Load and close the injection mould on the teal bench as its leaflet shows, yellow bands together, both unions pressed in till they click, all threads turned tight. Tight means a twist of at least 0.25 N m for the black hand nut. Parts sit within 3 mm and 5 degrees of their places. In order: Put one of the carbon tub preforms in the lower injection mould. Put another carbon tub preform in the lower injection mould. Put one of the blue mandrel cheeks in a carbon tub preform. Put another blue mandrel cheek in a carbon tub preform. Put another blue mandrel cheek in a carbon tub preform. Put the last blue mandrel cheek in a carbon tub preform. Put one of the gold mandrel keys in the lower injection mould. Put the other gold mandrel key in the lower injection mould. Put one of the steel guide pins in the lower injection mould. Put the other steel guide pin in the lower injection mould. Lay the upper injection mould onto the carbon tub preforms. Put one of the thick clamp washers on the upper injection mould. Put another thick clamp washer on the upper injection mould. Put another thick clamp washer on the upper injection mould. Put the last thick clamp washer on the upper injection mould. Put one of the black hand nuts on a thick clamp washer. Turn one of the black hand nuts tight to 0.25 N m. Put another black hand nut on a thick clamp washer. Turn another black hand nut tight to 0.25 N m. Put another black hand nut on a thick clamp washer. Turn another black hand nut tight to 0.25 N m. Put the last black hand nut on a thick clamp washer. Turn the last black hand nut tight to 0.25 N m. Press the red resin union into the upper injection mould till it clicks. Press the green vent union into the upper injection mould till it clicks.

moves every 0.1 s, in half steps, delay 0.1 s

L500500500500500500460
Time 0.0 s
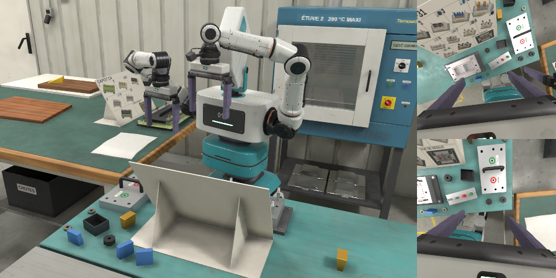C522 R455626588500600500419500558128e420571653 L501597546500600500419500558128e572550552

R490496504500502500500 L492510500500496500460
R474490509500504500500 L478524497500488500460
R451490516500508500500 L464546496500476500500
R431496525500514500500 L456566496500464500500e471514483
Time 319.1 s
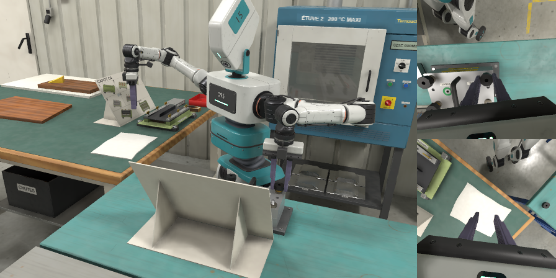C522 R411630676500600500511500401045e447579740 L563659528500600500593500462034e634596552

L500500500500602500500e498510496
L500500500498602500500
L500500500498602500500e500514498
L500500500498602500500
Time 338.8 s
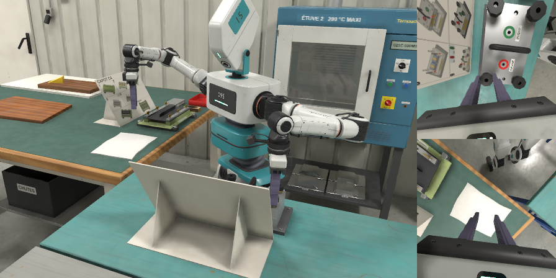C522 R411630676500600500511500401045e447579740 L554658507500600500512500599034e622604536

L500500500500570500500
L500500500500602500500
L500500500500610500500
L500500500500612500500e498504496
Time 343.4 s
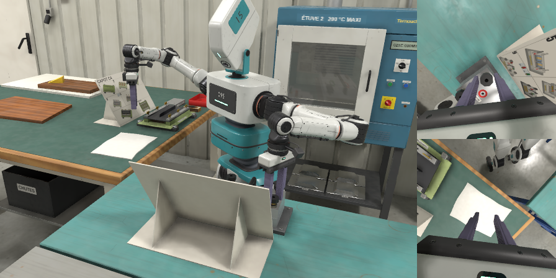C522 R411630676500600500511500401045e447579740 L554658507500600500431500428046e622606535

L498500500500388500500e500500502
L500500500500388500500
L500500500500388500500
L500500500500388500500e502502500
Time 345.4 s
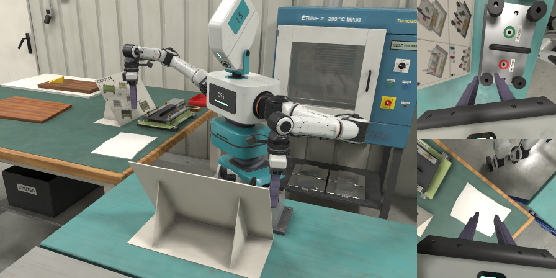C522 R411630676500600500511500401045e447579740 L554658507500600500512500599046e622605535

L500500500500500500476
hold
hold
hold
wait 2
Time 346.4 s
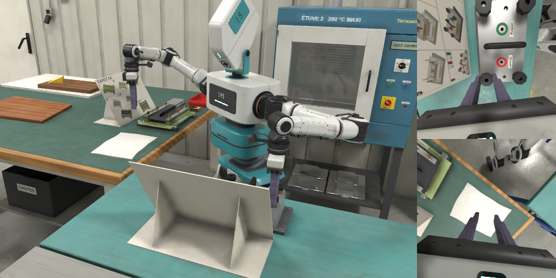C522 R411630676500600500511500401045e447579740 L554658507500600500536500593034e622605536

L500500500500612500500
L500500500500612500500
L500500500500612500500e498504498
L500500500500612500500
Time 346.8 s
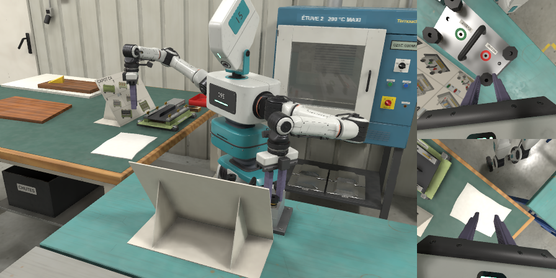C522 R411630676500600500511500401045e447579740 L554658507500600500593500536034e622605536

L500500500500612500500
L500500500500612500500
Re498500500 L500500500500612500500e498504498
L500500500500612500500
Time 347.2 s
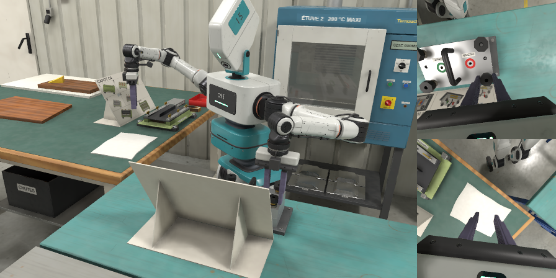C522 R411630676500600500511500401045e447580739 L554658507500600500589500454034e622605536

L500500500500612500500
L500500500500612500500
Re500500502 L500500500500612500500e498506498
L500500500500612500500
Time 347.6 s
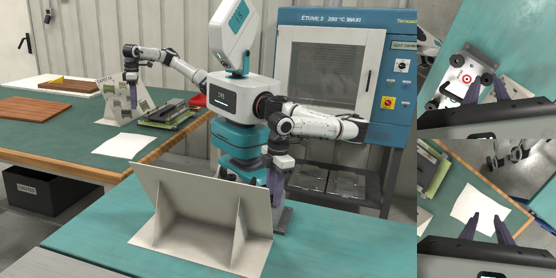C522 R411630676500600500511500401045e447580740 L554658507500600500524500403034e622605535

L500500500498612500500
L500500500498612500500
L500500500500612500500e500504502
L500500500500612500500
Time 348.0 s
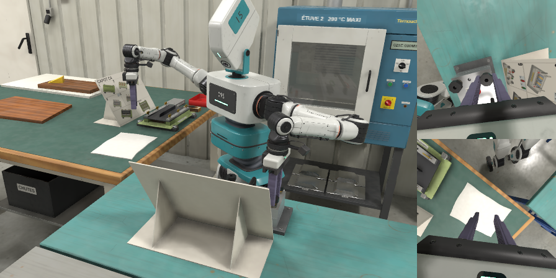C522 R411630676500600500511500401045e446579740 L554658507500600500443500418034e622605535

L500500500500612500500
L500500500500612500500
L500500500500612500500e498506502
L500500500500612500500
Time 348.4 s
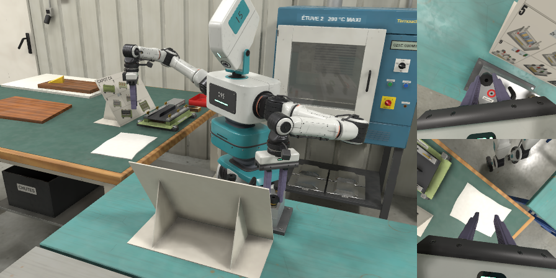C522 R411630676500600500511500401045e446580740 L554658507501600500401501488034e622605535

L500500500500612500500
L500500500500612500500
L500500500500606500500e498504502
L500500500500566500500
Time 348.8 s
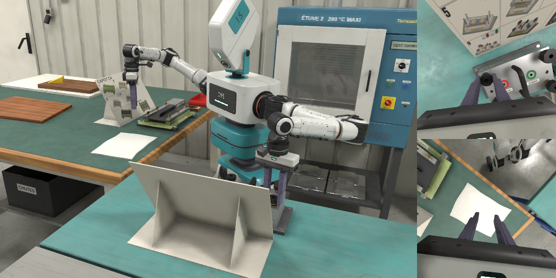C522 R411630676500600500511500401045e446580740 L554658507500600500425500566034e621606535

L500500500500524500500
hold
hold
L500500500500500500512
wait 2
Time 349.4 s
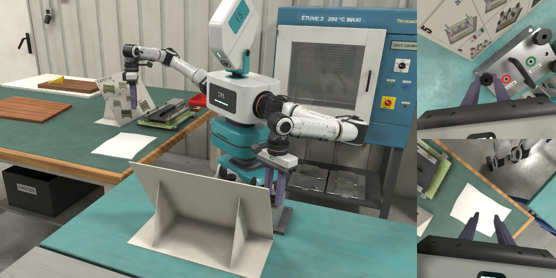C522 R411630676500600500511500401045e446579740 L554658507500600500439500579034e621606535

hold
hold
hold
L500500500500492500500
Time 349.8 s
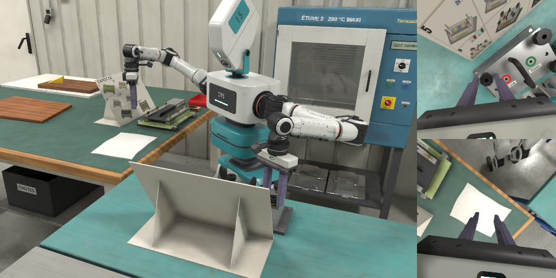C522 R411630676500600500511500401045e446579740 L554658507500600500439500579046e621606535

L500500500500452500500
L500500500500410500500
L500500500500392500500
L500500500500388500500e500504502
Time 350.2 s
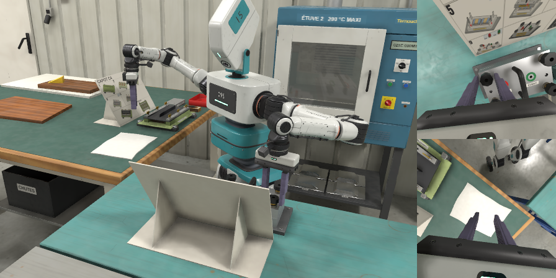C522 R411630676500600500511500401045e446579740 L554658507501600500410501545046e621606535

L500500500500388502500
L500500500500388502500
L500500500500388500500
L500500500500388500500e496502500
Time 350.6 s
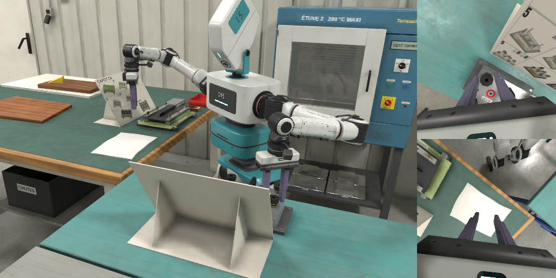C522 R411630676500600500511500401045e446580740 L554658507500600500407500462046e622606536

L500500500500388500500
L500500500500388500500
L500500500500388500500
L500500500500388500500e500502500
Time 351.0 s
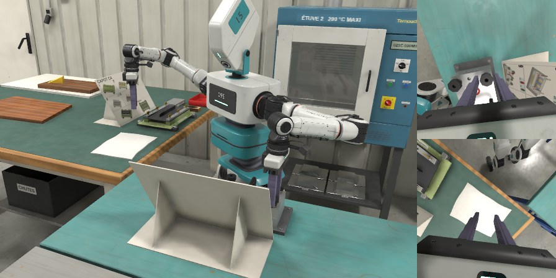C522 R411630676500600500511500401045e446580740 L554658507500600500467500406046e622605535

Re502494500 L500500500500388500500
L500500500500388500500e502500500
L500500500500388500500
L500500500500388500500
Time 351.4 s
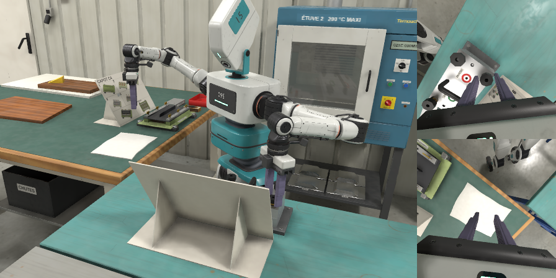C522 R411630676500600500511500401045e447579740 L554658507500600500549500413046e622605535

Re498500500 L500500500500390500500e500504500
L500500500500390500500
L500500500498388500500
L500500500498388500500
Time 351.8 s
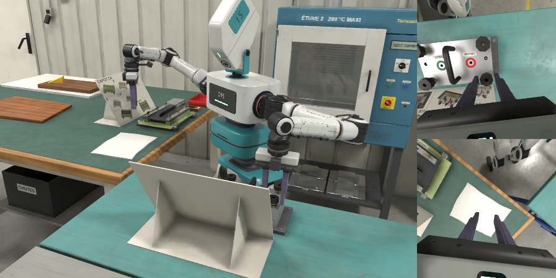C522 R411630676500600500511500401045e447579740 L554658507500600500598500478046e622605535

L500500500500388500500e500500498
L500500500500388500500
L500500500500388500500
L500500500500388500500e500502498
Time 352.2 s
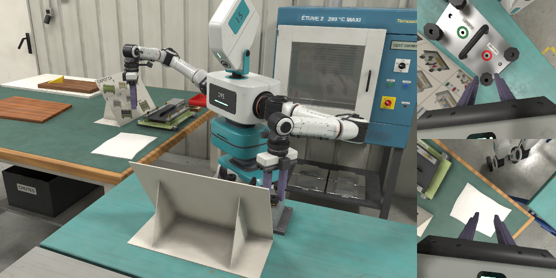C522 R411630676500600500511500401045e447580740 L554658507500600500581500559046e622605536

L500500500500388500500
L500500500500396500500
L500500500500436500500
L500500500500478500500
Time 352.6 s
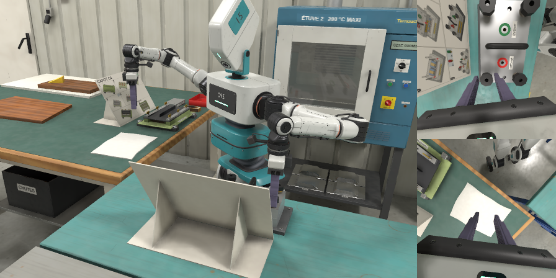C522 R411630676500600500511500401045e447580740 L554658507500600500517500599046e622605536

hold
hold
L500500500500500500476
hold
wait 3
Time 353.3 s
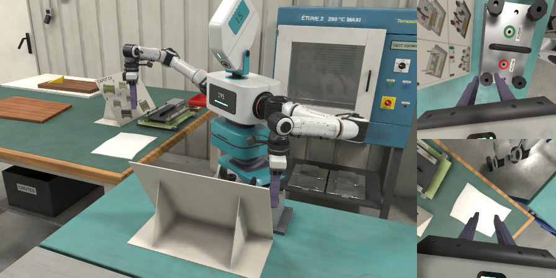C522 R411630676500600500511500401045e447580740 L554658507500600500512500599046e622604536

hold
L500500500500508500500
L500500500500546500500
L500500500500588500500e500504498
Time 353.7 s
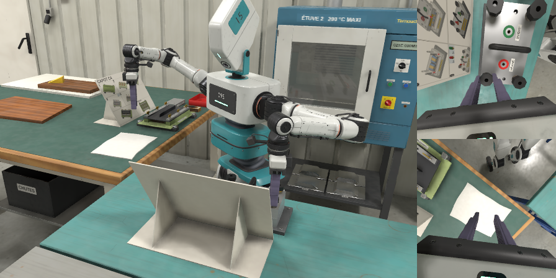C522 R411630676500600500511500401045e447580740 L554658507500600500515500599034e622604536

L500500500500608500500
L500500500500612500500
Re498500500 L500500500500612500500e498504498
L500500500500612500500
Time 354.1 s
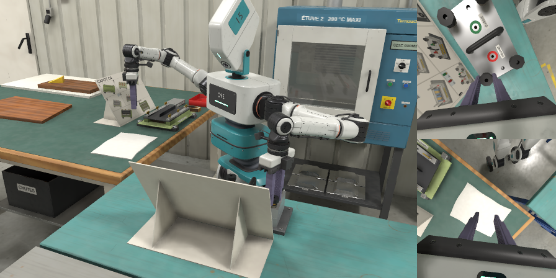C522 R411630676500600500511500401045e447580740 L554658507500600500578500563034e622605536

L500500500500612500500
L500500500500612500500
L500500500500612500500e500502498
Re502494500 L500500500500612498500
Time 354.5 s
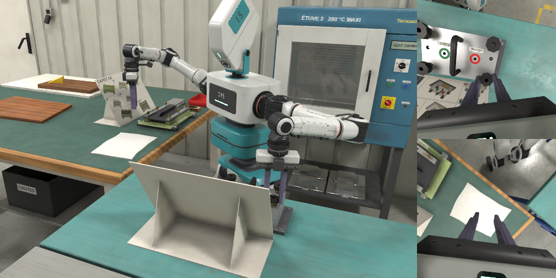C522 R410630676500600500511500401045e446580740 L554658507500600500599500484034e622605536

L500500500500612498500e498504498
L500500500500612500500
L500500500500612500500
Re498500500 L500500500500612500500e498504498
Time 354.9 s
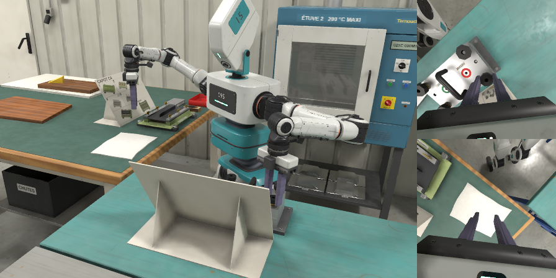C522 R411630676500600500511500401045e447580740 L554658507500600500553500415034e622605536

L500500500500612500500
L500500500500612500500
L500500500498612500500
L500500500498612500500e498504502
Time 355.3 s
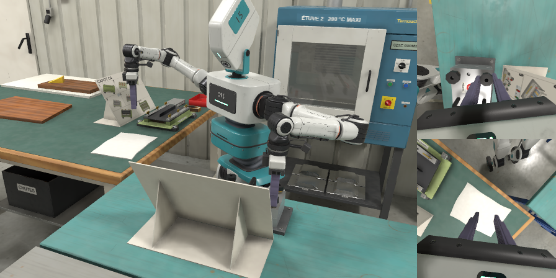C522 R411630676500600500511500401045e446580740 L554658507500600500472500404034e622606535

L500500500500612500500
L500500498498612500500
L500500498498612500500
L500500498500612500500e500504502
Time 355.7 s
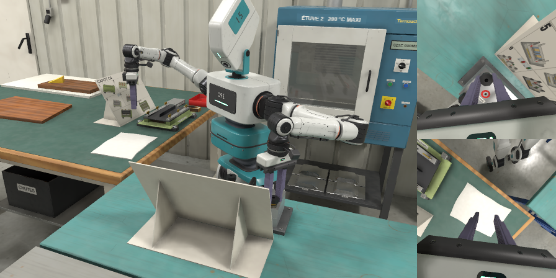C522 R411630676500600500511500401045e446580740 L554658507500600500410500457034e622606535

L500500498500612500500
L500500498500612500500
L500500498500612500500
Re498500500 L500500498500604500500e500506500
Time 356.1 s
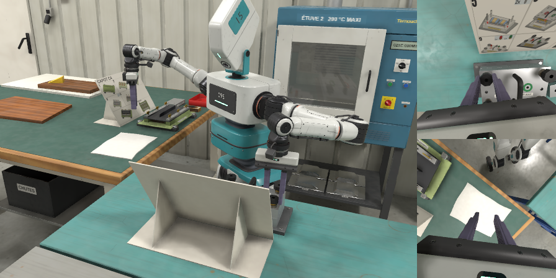C522 R411630676500600500511500401045e446580740 L554659507501600500408500539034e622606535

Re502492500 L500500500500566500500
hold
L500500500500504500500
hold
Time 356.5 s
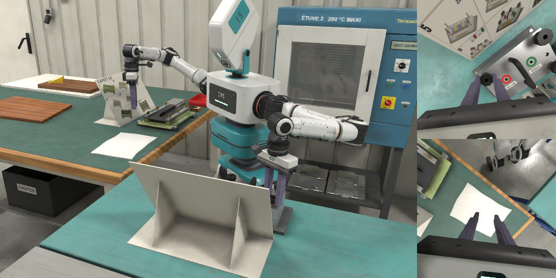C522 R411630676500600500511500401045e447579740 L554659507501600500438500579034e621607535

hold
L500500500500500500512
hold
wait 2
L500500500500492500500
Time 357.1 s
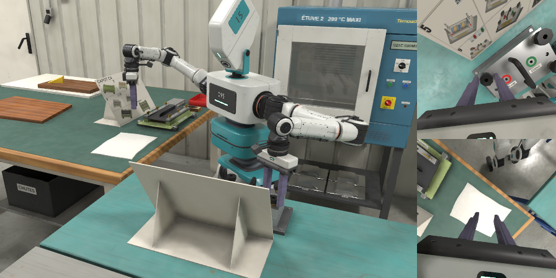C522 R411630676500600500511500401045e447579740 L554659507501600500439500579046e621607535

L500500500500452500500
L500500500500410500500
L500500500500390502500
L500500500500386500500e500502502
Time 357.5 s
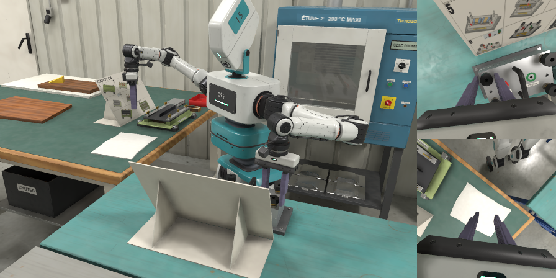C522 R411630676500600500511500401045e447579740 L554659507500600500410500544046e622606535

L500500500500386500500
L498500498500388500500
L500500500500388500500
L500500500500386500500e498504502
